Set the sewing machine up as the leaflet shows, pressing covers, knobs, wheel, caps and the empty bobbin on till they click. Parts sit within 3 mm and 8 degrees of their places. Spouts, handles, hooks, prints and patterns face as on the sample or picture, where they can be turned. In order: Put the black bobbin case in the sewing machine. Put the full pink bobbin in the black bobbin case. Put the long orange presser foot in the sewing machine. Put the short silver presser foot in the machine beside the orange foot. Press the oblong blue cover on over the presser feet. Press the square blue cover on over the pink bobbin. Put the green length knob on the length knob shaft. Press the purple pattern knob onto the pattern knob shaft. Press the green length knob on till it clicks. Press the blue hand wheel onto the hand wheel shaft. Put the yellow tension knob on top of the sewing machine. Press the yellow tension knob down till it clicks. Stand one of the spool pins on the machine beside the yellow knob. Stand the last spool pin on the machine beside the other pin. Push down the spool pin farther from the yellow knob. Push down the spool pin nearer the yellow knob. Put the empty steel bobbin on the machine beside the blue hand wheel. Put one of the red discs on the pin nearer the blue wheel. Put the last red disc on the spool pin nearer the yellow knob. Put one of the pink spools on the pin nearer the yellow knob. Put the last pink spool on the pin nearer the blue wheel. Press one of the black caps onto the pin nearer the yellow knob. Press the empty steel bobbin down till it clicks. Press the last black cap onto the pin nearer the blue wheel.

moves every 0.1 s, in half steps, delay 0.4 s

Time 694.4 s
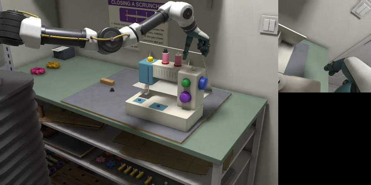C525 R558608581497600498583504556096t515487623i523606624m506604626r490541565l478540558e467578541

R468478587506488487500t500511500i500490500m500488501
R458478604507486486500t500511500i500488500m500488500
R450482611507486486500t500512500i500489500m500488500
R444488611506486487500t500510500i500489500m500488500
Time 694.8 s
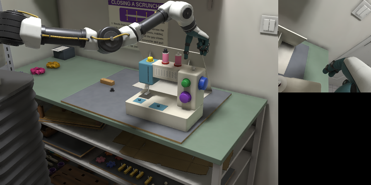C525 R558607585498600499582502557079t515501625i523594626m506596625r490540566l479539559e466579544

R439496606505486489500t500509500i500488500m500488500
R434504604504486491500t500509500i500488500m500489500
R427512600504486491500t500508500i500494500m500494500
R422522596503486495500t500503500i500496500m500496500
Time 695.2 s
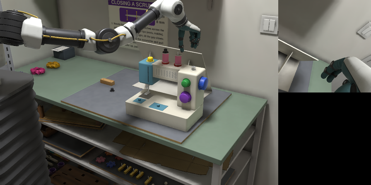C525 R552604602506600502577494563055t515512625i523582626m506582625r490540566l479539559e463581550

R418528590503486495500
R417536583502486496500t500505499i500496499m500496499r500500499
R413542577501486498500t500502500i501500500m500499500r499500500
R412548571500486500500i500501500m500501500
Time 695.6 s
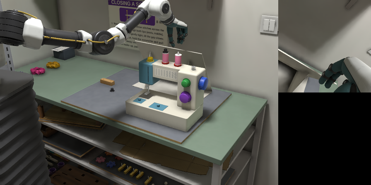C525 R539606625513599506570487570029t515524625i523569626m506569626r490540566l479539559e454587561

R410552564497488501500t500499500
R409558557497488501500m500501500
R407564553496488503500r501500500
R407568547498490504500
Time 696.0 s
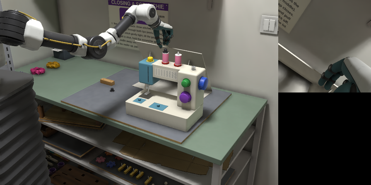C525 R526612639514599508564485576024t515527624i524566625m506566625r490540566l479539559e448592566

R406570540496490505500
R407572534496490505500
R407572529496490505500
R407576525497490505500
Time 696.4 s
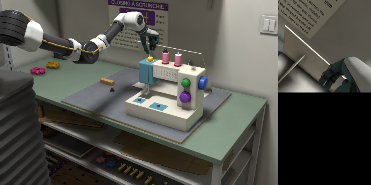C525 R509624651513599507557487581026t515526624i523568626m506568625r490540566l479539559e438599570

R404576521497492505500
R404578517495492506500
R405578511495492506500
R408576508495492506500
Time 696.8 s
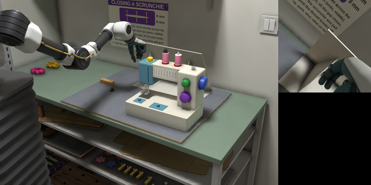C525 R490640659509599505552491585026t515526624i523568626m506568625r491540566l479539559e426608572

R408574503497492507500
R420562502497494507500
R439546498497494505500
R461528499
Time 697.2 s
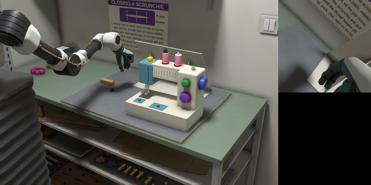C525 R474653662505600503548495588026t515526624i523568626m506568625r491540566l479539559e418613572

hold
hold
hold
hold
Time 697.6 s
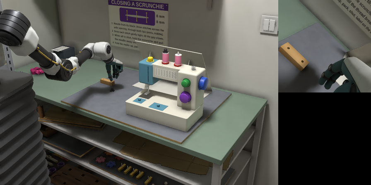C525 R459666663501600500544499590026t515526624i523568626m506568625r491540566l479539559e410617571

hold
R500496500
R503496499
hold
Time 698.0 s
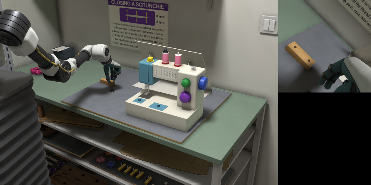C525 R457668663500600500543500590026t515526624i523568626m506568625r491540566l479539559e409618571

hold
hold
hold
hold
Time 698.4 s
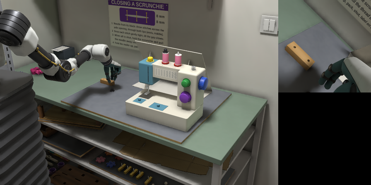C525 R458668663500600500543500590026t515526624i523568626m506568625r491540566l479539559e409618571

hold
hold
hold
hold
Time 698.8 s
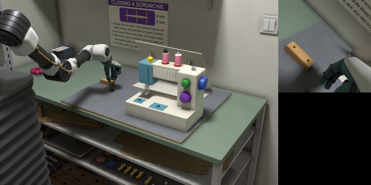C525 R458668663500600500543500590026t515526624i523568626m506568625r491540566l479539559e409618571

hold
hold
hold
hold
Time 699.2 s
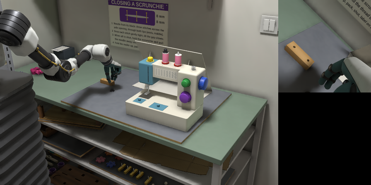C525 R458668663500600500543500590026t515526624i523568626m506568625r491540566l479539559e409618571

hold
hold
hold
hold
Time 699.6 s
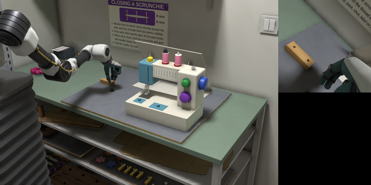C525 R458668663500600500543500590026t515526624i523568626m506568625r491540566l479539559e409618571

hold
R497518501
R497540501499500502500
R496552500
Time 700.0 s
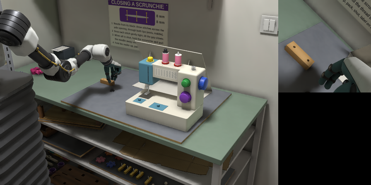C525 R458668663500600500543500590026t515526624i523568626m506568625r491540566l479539559e409618571

R497548501
R497540501
R498532499
R497518496
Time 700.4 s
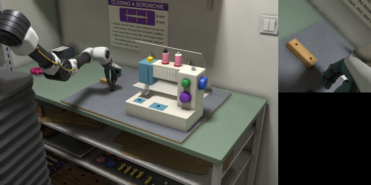C525 R458673663499600500543500590026t515526624i523568626m506568625r491540566l479539559e409617571

hold
R498496499
Rt500505500i500495500m500495500
hold
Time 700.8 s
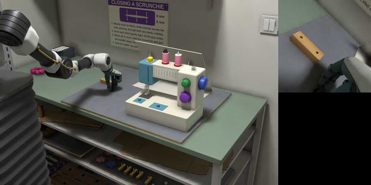C525 R458681663499600500543501590026t515526624i523568626m506568625r491540566l479539559e410615573

Ri500494500m500495500
Rt500504500i500494500m500495500
Rt500504500i500494500m500495500
Rt500504500i500494500m500495500
Rt500502500i500494500m500494500
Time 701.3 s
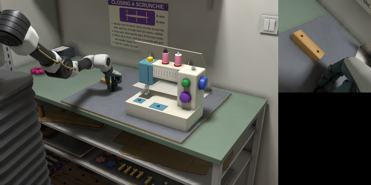C525 R458682663499600500543500590019t515530624i523564626m506564625r491540566l479539559e410615573

Rt500502499i500498499m500499499
Rt501507498i499497498m500498498r499500498l500500499
Rt501510497r500500497l500500497
Ri499497499m500497499
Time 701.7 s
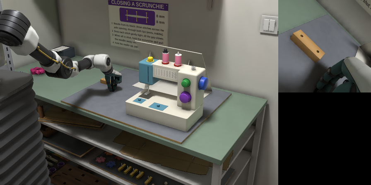C525 R458682663499600500543500590010t515533625i524558626m506559626r491540566l479539559e410615573

Rm500496499r500500497l501500497
R496494498i499496499r500500497
R496482498t500507498l500501498
R498468499r500500497l500500498
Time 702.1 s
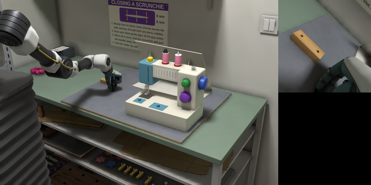C525 R458682663499600500543500590009t515534624i524557625m506558625r490540564l479539558e410615573

R498454499
R498448499r500501498l500501498
R498444499
R498444499
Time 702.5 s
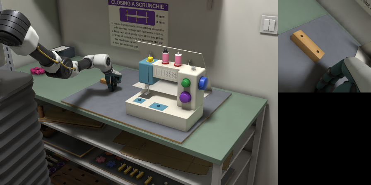C525 R458681663499600500543501590008t515534624i523557626m506558626r490540561l479540555e410615573

R496462498r499501499
hold
hold
hold
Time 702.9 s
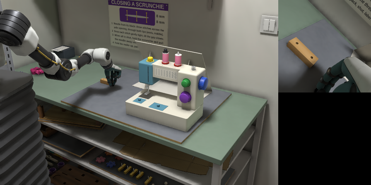C525 R458672663499600500543500590008t515534624i523557626m506558626r491541558l479541553e410617572

hold
hold
hold
hold
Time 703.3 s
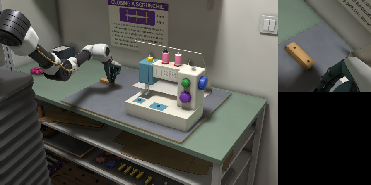C525 R458668663499600500543500590008t515534624i523557626m506558626r490541558l478541552e409617572

hold
R516486494500502500500
R539476487498504499500
R567458479499508497500
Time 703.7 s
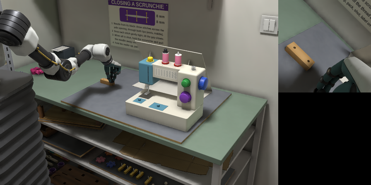C525 R458668663499600500543500590008t515534624i523557626m506558626r490541558l478541552e409617572

R585448474499510497500
R594438469501512498500
R596432465501512498500
R594428464501512498500
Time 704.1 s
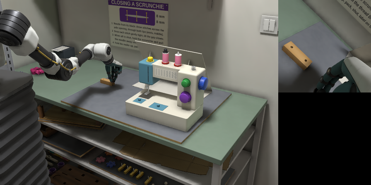C525 R461666662499600499544501590008t515534624i523557626m506558626r490541558l478541552e411616571

R592424464503512499500
R588424462503512499500
R588420459504510497500
R584418458504510497500
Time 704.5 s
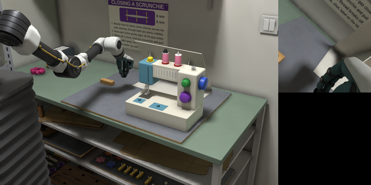C525 R478657657501600499551500586008t515534624i523557626m506558626r490541558l478541552e421613570

R580416456504510495500
R577416452504510495500
R575416449504510497500
R573414444505510498500
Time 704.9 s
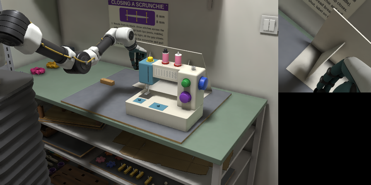C525 R496643650501600501557499582008t515534624i523557626m506558626r490541558l478541552e432608568

R570416440505510498500
R567418436504510497500
R565420431503510499500t500506499m499495498r500501499
R562424425500510500500
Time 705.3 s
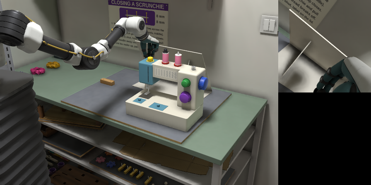C525 R511628641504600504562495578008t515534624i523557626m506558626r490541558l478541552e442602564

R559428417500510500500
R555434411497512501500
R552442403496512503500
R547450400495512506500
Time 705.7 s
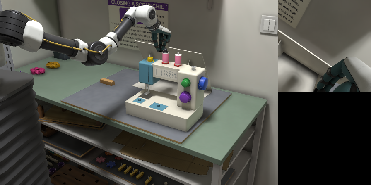C525 R525613630505600506567492574008t515534624i523557626m506558626r490542558l478541552e451595559

R539460401493510506500
R527472418493508506500
R518482438493506506500
R508490464
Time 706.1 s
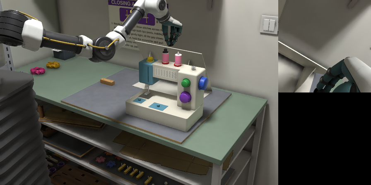C525 R538600611504600504573494568008t515533625i523557626m506557625r490542557l478541552e461587549

hold
Rt500508498i500497499m500497498
hold
hold
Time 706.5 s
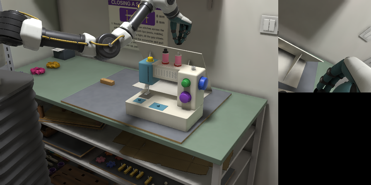C525 R543596597500600500576499565008t515533625i523557626m506557625r490542557l478541552e465584543

hold
hold
R495496497
hold
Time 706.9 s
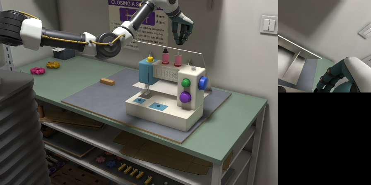C525 R543595596500600499577501564008t515534625i524557626m506557625r490542557l478541552e465584543

hold
hold
hold
hold
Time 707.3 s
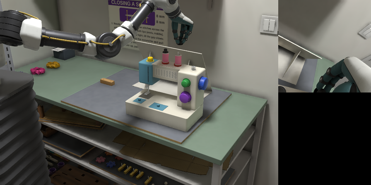C525 R543595596500600499577501564008t515534625i524557626m506558625r490542557l478541552e465584543

hold
hold
hold
hold
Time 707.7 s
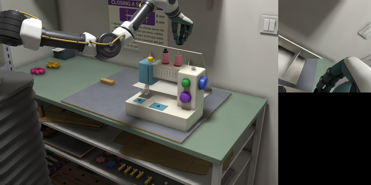C525 R543595596500600499577501564008t515534625i524557626m506558625r490542557l478541552e465584543

R492512498
R488530497
R488540497503500499500
R491538496
R493528497
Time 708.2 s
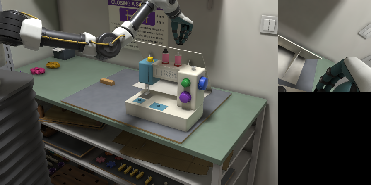C525 R543595596500600499577501564008t515534625i524557626m506558625r490542557l478541552e465584543

R495518497
R496508500
hold
R496498498
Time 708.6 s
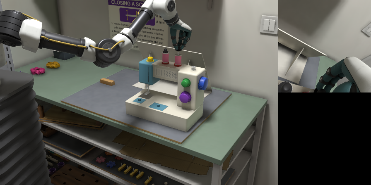C525 R542603595500600501577500564008t515534625i524557626m506558625r490542557l478541552e465589538

hold
hold
hold
hold
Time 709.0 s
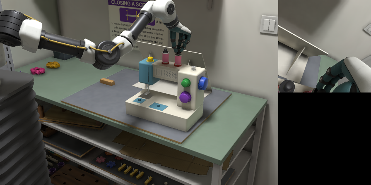C525 R542605596500600501577500564008t515534625i524557626m506558625r490542557l478541552e464591536

hold
R496504500
R496512500
R496522500
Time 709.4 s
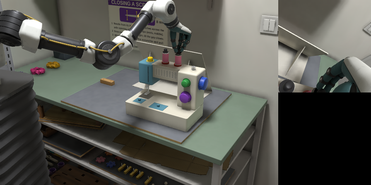C525 R542605595500600501577500564008t515534625i524557626m506558625r490542557l478541552e464591536

R496524498
R495532497
R496540498
R498542499
